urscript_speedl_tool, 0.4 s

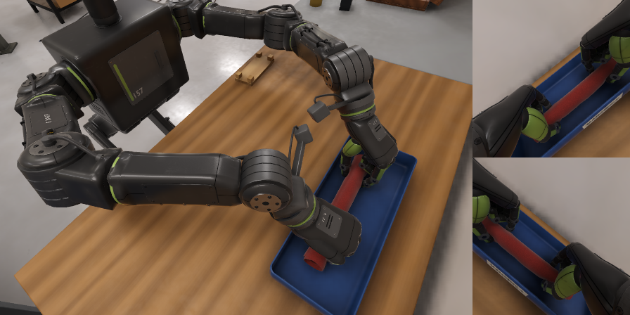R 128 477 162, 7 99 12, 90 -1 -43, 13, tips 16 26 125, 16 64 125, 6 43 66, -10 41 58, -22 41 54. L 210 478 282, -10 99 -10, -69 0 72, 12, tips 16 -27 124, 15 -64 125, 7 -44 66, -10 -42 59, -22 -42 53. Base. Camera 1376, -7 81 59, 100 8 0

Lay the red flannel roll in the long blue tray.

speedl(in_tool([-0.001, 0.009, -0.003, 0.00, 0.00, 0.00]), a=5) # right
rq_move(175) # right
set_thumb([0.000, -0.023, 0.002]) # right
set_index([-0.001, 0.021, 0.000]) # right
set_middle([0.000, -0.003, 0.013]) # right
set_ring([0.000, -0.001, 0.010]) # right
set_little([0.000, 0.000, 0.005]) # right
speedl(in_tool([0.000, -0.010, -0.002, 0.00, 0.00, 0.00]), a=5) # left
rq_move(176) # left
set_thumb([0.000, 0.021, 0.002]) # left
set_index([-0.002, -0.021, 0.000]) # left
set_middle([0.000, 0.000, 0.009]) # left
set_ring([0.000, -0.001, 0.000]) # left
set_little([-0.001, 0.002, 0.007]) # left
set_base([0.000, 0.000, 0.000])
